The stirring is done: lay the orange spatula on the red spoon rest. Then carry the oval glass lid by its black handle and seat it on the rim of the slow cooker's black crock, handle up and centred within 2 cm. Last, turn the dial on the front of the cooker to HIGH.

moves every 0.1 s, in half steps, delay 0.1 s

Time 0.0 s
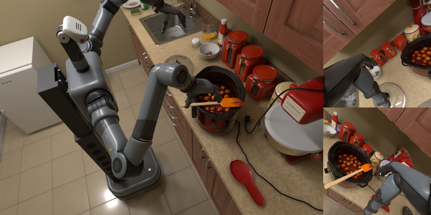C551 R524654380500600500593499537096t517487622i529606624m506607625r482607621e454666322 L502642497499600500407499463096t517513622i529394623m506393625r482393621e415622543

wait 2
Lr501511502
Lr504542495
Lr505563468
Lr504551450
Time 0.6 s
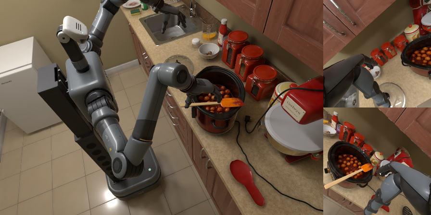C551 R524654380500600500593499537096t517487622i529606624m506607625r482607621e454666322 L502642497499600500407499463096t517513622i529394623m506393625r485423620e415622543

Lr501524457
hold
Lr500501493
Lr500500495
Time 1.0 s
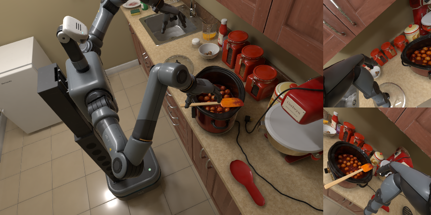C551 R524654380500600500593499537096t517487622i529606624m506607625r482607621e454666322 L502642497499600500407499463096t517513622i529394623m506393625r487461572e415622543

Lr500499496
Rr501490501
Rr504458495
Rr505437468
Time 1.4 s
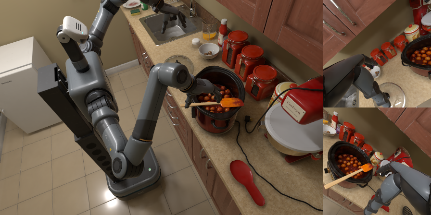C551 R524654380500600500593499537096t517487622i529606624m506607625r483600622e454666322 L502642497499600500407499463096t517513622i529394623m506393625r487460567e415622543

Rr504449448
Rr501477454
hold
Rr500500492
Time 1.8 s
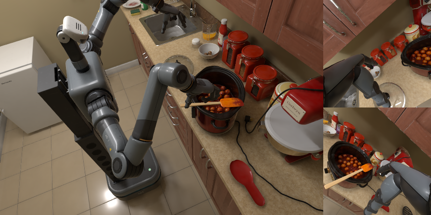C551 R524654380500600500593499537096t517487622i529606624m506607625r487540571e454666322 L502642497499600500407499463096t517513622i529394623m506393625r487460567e415622543

hold
Rr500500499e505506503
Re514518508
Re519526511
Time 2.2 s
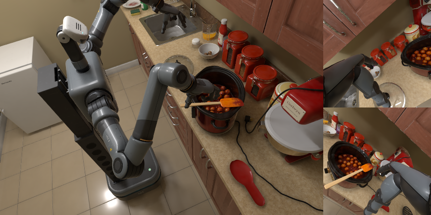C551 R524654380500600500593499537096t517487622i529606624m506607625r487540567e454666322 L502642497499600500407499463096t517513622i529394623m506393625r487460567e415622543

R502502504500506500500t500504501i500496501m500496500
R507508511500520500500t500510502i499491501m500490500
R512514519500534500500t500510501i499489501m500488500
R514522523500544500500t500511501i499488500m500488500
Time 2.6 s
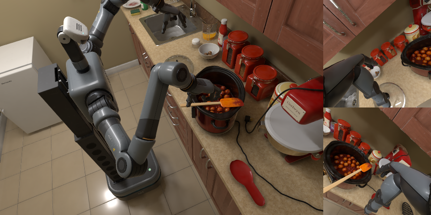C551 R525655382500600501596500527089t517494623i528599625m506600625r487540567e457668324 L502642496499600500407499463096t517513622i529394623m506393625r487460567e415622543

R518524528498550499500t500512500i499489500m500488500
R522524530498552499500t500512500i499489500m500488500
R521526527500552500500t500512500i499488500m500488500e508428514
R519524523501552498500t500512500i499489500m500488500e532468524
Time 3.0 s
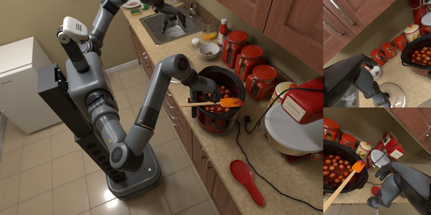C551 R529661388500600499599500489060t517508624i527584625m506585625r487540567e456655324 L502642496499600500407499463096t517513622i529394623m506393625r487460567e415622543

R519522523501550498500t500510500i499494500m500493500e553502532
R521526527501550498500t500507500i500495500m500495500e566520542
R520526529500552500500t500502500m500497500e566516549
R520526529500550500500t500499500i500499500m500499500e551488547
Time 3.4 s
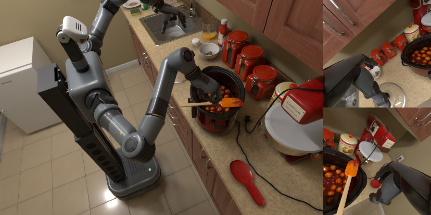C551 R534666393500600500587500451040t517519624i526575625m506575625r487540567e466653331 L502642496499600500407499463096t517513622i529394623m506393625r487460567e415622543

R517524529500548500500t500507499i500495499m500495499r500500499e535458542
R515522525500548500500t500501500i500499500m500499500r500500499e523436540
R516522524500548500500r500500501e521432546
R519524523500550500500t500498500r500500501e522436553
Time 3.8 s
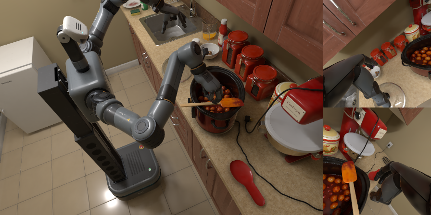C551 R538671399500600500563500422034t517522624i526572625m506572624r487540566e475645341 L502642497499600500407499463096t517513622i529394623m506393625r487460567e415622543

R520526524500552500500e524444561 L500500500
R520524524498550499500e523454563
R519522523498548499500e522464565
R515518521501542498500e519474558
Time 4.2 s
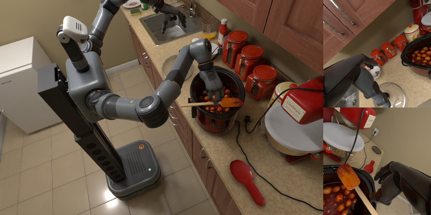C551 R542677405500600500529500404036t517520623i526573625m506573625r487540567e480633354 L502642497499600500407499463096t517513622i529394623m506393625r487460567e415622543

R513516517501536498500e517484550
R511512513500530500500e513490543
R509512512500524500500e510492537
R506508509500514500500
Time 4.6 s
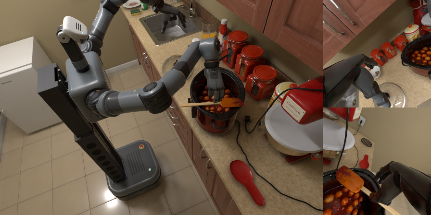C551 R545680408500600500503500400036t517520623i526573625m506573625r487540567e484629366 L502642497499600500407499463096t517513622i529394623m506393625r487460567e415622543

hold
hold
R498498499
hold
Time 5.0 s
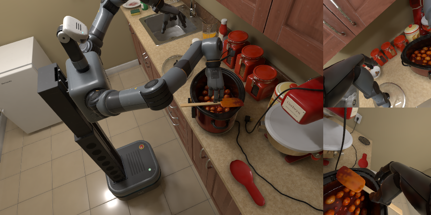C551 R546681409500600500498500400036t517520623i526573625m506573625r487540567e485628368 L502642497499600500407499463096t517513622i529394623m506393625r487460567e415622543

hold
R500526500e498494503
R498548499e497488510
R499550497e498488511
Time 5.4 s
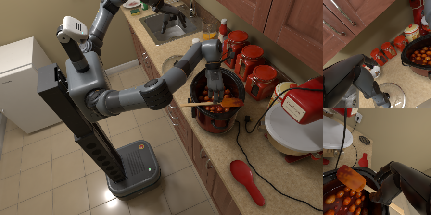C551 R546685409500600500499500400036t517520623i526573625m506573625r487540567e484628369 L502642497499600500407499463096t517513622i529394623m506393625r487460567e415622543

R499542497500502500500e500490512
R499532497e499494509
R499524497e500498507
R500514500e500498504
